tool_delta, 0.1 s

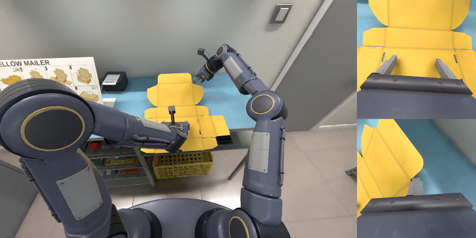R 83 444 665, -55 79 27, 43 -1 90, 0. L -18 516 426, -1 60 80, 100 0 1, 100. Base. Head 0 49. Camera 534, 0 75 66, 100 0 0

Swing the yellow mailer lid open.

R520473454507500491500 L495499503500498500500 B500500500 E500500
